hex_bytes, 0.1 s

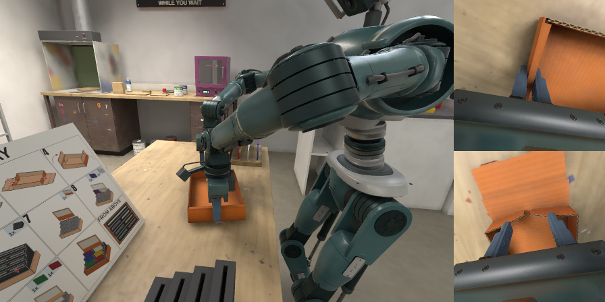R -44 347 741, 0 100 0, 99 0 11, 60. L -20 377 511, -1 100 0, -11 0 99, 10. Base. Camera 399, 1 36 93, 100 -2 0

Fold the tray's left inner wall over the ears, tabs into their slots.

8008008008008008007057FC8017E4800800800EEF800800800
